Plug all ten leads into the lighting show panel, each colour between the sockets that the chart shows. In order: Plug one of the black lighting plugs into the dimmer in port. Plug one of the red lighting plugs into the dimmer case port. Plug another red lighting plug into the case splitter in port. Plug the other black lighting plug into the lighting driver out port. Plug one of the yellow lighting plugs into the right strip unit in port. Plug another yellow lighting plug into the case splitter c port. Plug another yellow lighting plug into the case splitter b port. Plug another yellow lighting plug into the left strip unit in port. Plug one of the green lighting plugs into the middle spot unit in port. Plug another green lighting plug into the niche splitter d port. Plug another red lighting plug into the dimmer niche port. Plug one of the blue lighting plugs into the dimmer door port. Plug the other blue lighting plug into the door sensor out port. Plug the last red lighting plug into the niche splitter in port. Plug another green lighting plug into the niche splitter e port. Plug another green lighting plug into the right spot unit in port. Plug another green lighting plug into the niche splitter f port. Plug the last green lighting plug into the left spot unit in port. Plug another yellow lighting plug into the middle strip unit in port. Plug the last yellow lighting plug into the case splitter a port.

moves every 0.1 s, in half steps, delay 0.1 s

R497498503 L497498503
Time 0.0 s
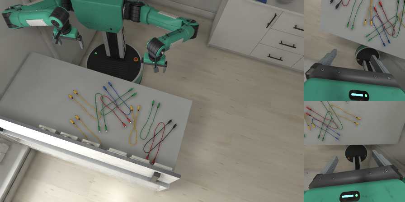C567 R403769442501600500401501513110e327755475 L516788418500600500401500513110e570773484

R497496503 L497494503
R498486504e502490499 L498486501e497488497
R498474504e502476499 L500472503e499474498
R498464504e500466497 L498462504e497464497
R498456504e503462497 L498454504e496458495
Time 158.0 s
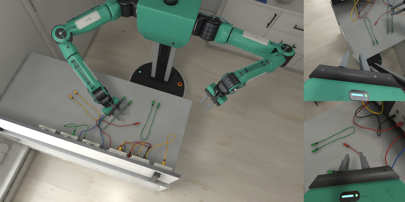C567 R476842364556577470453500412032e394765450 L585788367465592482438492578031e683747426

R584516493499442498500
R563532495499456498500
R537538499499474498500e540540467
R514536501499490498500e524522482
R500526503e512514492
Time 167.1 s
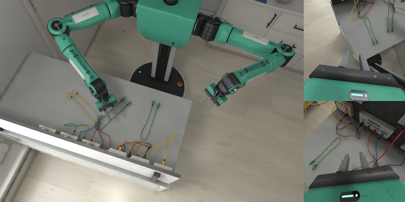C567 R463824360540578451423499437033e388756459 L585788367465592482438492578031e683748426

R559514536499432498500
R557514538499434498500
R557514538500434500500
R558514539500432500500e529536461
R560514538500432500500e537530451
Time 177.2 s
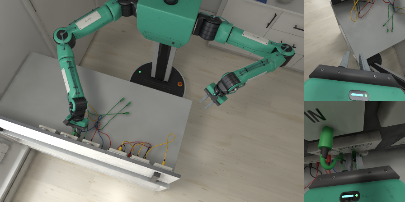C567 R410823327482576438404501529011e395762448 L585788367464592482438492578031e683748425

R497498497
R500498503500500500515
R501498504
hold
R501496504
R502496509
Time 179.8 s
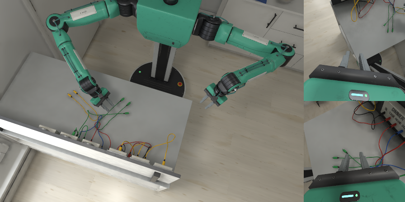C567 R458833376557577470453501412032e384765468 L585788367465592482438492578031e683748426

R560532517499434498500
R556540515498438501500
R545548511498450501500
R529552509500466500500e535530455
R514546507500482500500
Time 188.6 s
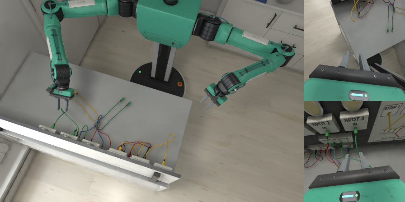C567 R399794361492577437401499512031e378747486 L585788367464592482438492578031e684747426

R567534564502436499500e490514552
R566538548500432497500e494516535
R564542537500432497500e498518513
R563542535499432498500
R562542534499432498500
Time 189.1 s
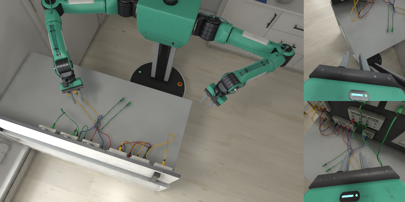C567 R415804373526577442409500458031e376751494 L585788367465592482438492578031e683748426

R563542535500432500500
R563542535500432500500
R563540535500432500500
R563540535499432498500e510520451
R563542535499430498500
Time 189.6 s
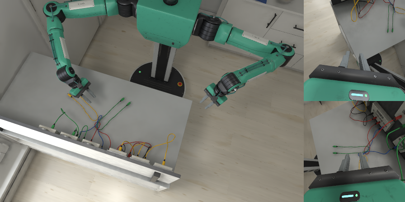C567 R433817383558577472457500410031e377759487 L585788367465592482438492578031e683748426

R562542534500432500500
R562542534500432500500
R562540534500432500500
R563540535500432500500e529522430
R563542535500434500500e535520424
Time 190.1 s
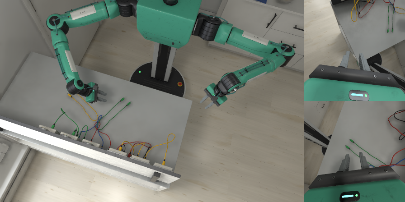C567 R450828392563577512520500402031e383766470 L585788367465592482438492578031e683747426

R560544535500434500500e539520423
R559552533500434500500
R555556532500438500500
R544560525500454500500
R526558517500470500500
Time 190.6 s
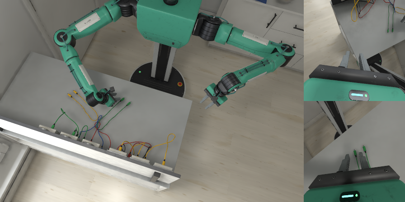C567 R464841399548576543567500426031e392771455 L585788367465592482438492578031e683747426

R512548511500484500500e524520473
R504536505
R498518501
hold
hold
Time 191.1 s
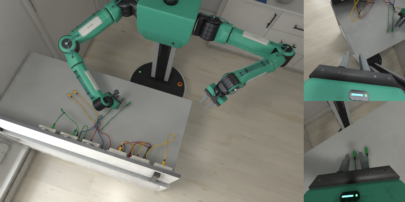C567 R466851401543576548574500433031e397777449 L585788367465592482438492578031e684747426

hold
R502510509
R505522514498502501500
R506532516
R505536514
R504538510499502498500
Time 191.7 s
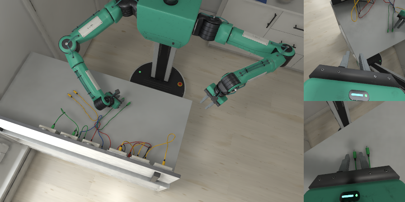C567 R468857403543577547573500432031e398780450 L585788367465592482438492578031e684747426

R502534506
R500526503
R498518501e508502491
R498510501e505500493
hold
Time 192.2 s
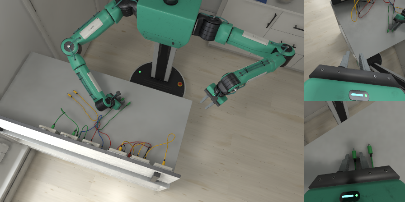C567 R468864404544577547573500432031e399783450 L585788367465592482438492578031e683747426

R500502503498500501469
hold
hold
hold
hold
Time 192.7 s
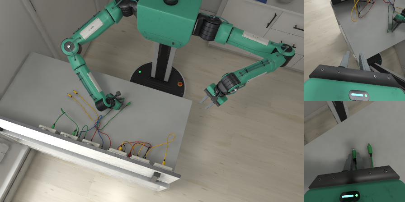C567 R468864404544577546573500432011e399783450 L585788367464592482438492578031e683747426

hold
R497482503500502500500
R494460502500508500500
R482440497500524500500
R471432494500540500500
R460432490500552500500e452462564
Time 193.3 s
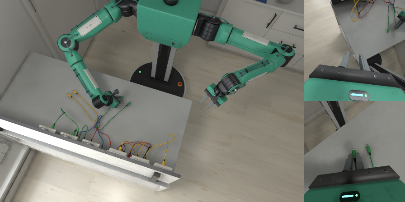C567 R464853403551577538560500420011e392778457 L585788367464592482438491578031e684747426

R454434490500562500500e450458576
R451436487499566498500e454466584
R451438487499566498500e461470583
R450442486502566499500e467468580
R451446484502568499500e474470573
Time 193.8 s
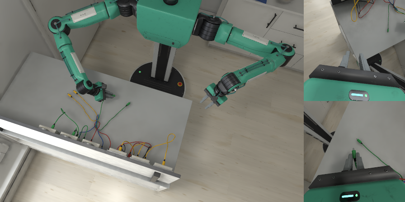C567 R451836399563577502504500400011e380768479 L585788367464592482438492578031e683747426

R453450480500566500500e479470570
R452454476500566500500e485472559
R452458470500566500500
R452462467500566500500
R451466463500566500500
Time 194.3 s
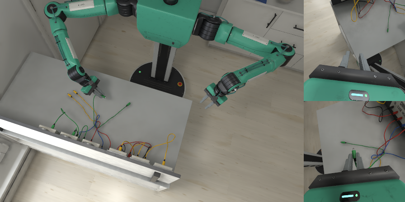C567 R438825391553577465445500417011e376760495 L585788367465592482438492578031e683747426

R452470460500566500500
R453474456500566500500
R453474453498566501500e499480490
R452476452500568500500
R452478446500566500500
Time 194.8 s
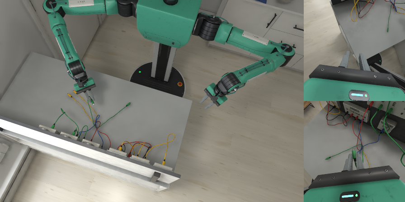C567 R425818379523577440407500464011e376756495 L585788367465592482438492578031e683747426

R450482435500566500500
R447486424500564500500
R450494413500556500500e521500412
R456504405500546503500
R463514407500532503500
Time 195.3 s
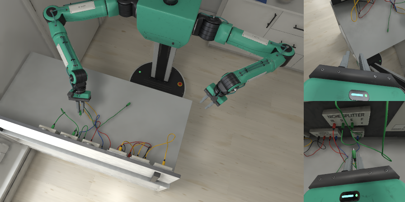C567 R412816357490577437401500516011e380756475 L585788367465592482438492578031e683748426

R466520413500524500500
R468526430500516500500
R472530447500508500500e527516446
R475528466500504500500e519512467
R481524482e514510474
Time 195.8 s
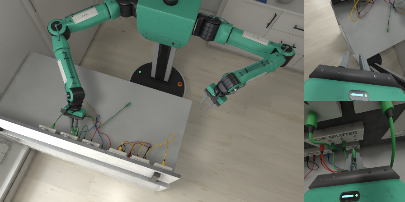C567 R404822339481577439404500529011e388760460 L585788367465592482438492578031e684747426

R491514492
R497504500
hold
hold
hold
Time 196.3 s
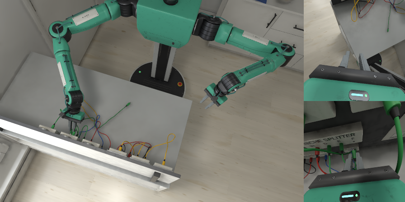C567 R403824337481577439404500529011e388761458 L585788367465592482438492578031e684747426

hold
R500500503
R500500503
hold
hold
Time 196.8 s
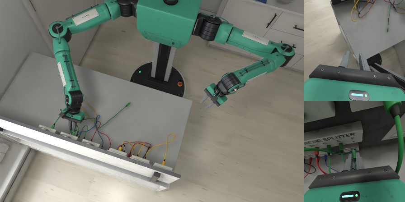C567 R403825337481577439404500529011e388761458 L585788367465592482438492578031e684747426

R492492494
R485484486
R487486485
R492494485
R495498486498500501500
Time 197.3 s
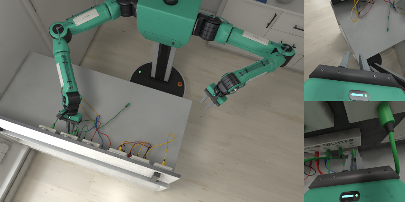C567 R400823334482577439404500529011e390761456 L585788367465592482438492578031e684747426

R495496488
R495496488
R495496488
R495496486
R494496484
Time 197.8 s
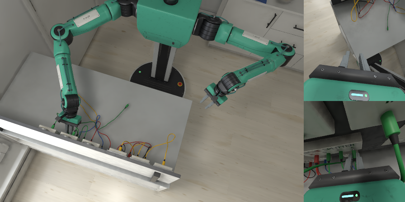C567 R400823331481578440404500530011e391761453 L585788367464592482438492578031e683747426

R492498485
R495498488
hold
hold
hold
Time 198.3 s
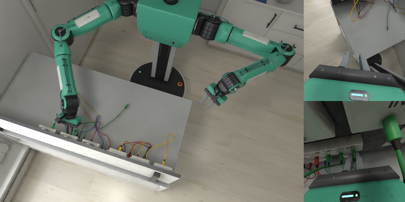C567 R399823330481578440404500530011e392761452 L585788367464592482438492578031e683747425

hold
R497498497497500500500
R498498504500500500515
hold
hold
hold
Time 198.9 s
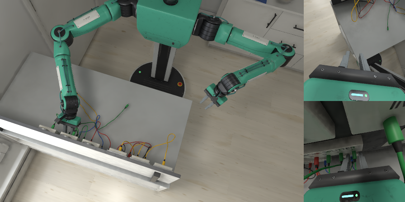C567 R399823330481578441404500530026e392761453 L585788366465592482438491578031e684747426

R502496509
R507492523
R513490542
R519484561500500500503e475484541
R525480574
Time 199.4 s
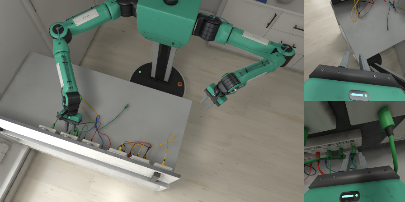C567 R402821338481578440404500530029e388759459 L585788367464592482438492578031e684748426

R532476584
R537476593500496500500
R543480598500488500500e471488570
R549486595500478500500e476488569
R557496586500462500503
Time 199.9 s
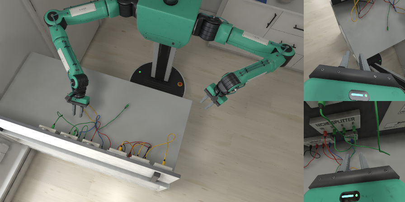C567 R412816362486577438402499522029e380756478 L585788367465592482438492578031e684747426

R565506576502446499500
R565512555500438497500
R560518535499434498500
R555522523500432500500
R553522517500432500500
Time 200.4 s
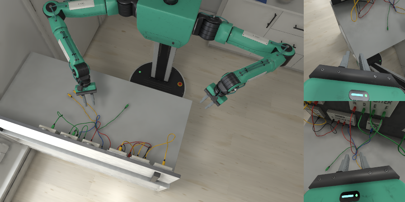C567 R428820375520578440406499467032e377757489 L585788367465592482438492578031e683747426

R554522516499432498500
R553522517499432498500
R553520517500434500500e508518466
R554520519500432500500e511518455
R553522517499434498500
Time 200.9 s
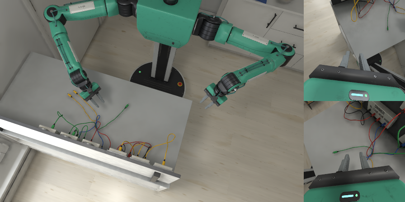C567 R443826379552578464443499418032e378761482 L585788367465592482438492578031e683748426

R553522517499434498500
R553522517500434500500
R553522517500432500500e530522428
R553522517500434500500
R554522519500434500500
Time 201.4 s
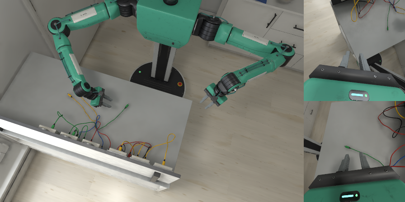C567 R457832383564577501502500400032e385768466 L585788367465592482438492578031e683747426

R553524520500434500500
R551524519500434500500e550518421
R550530517500436500500e556518421
R547536514500440500500e560520426
R536548514500452500500e553526442
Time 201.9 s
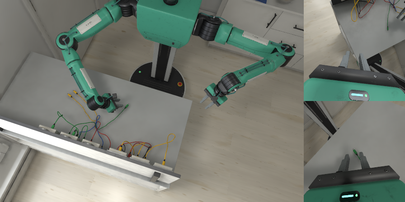C567 R471841388552577537558500419032e399773446 L585788367465592482438492578031e683747426

R525552510500466500500e545528458
R512546508500484500500e528526478
R504534505e515518490
R497518503498500501500
R498504501
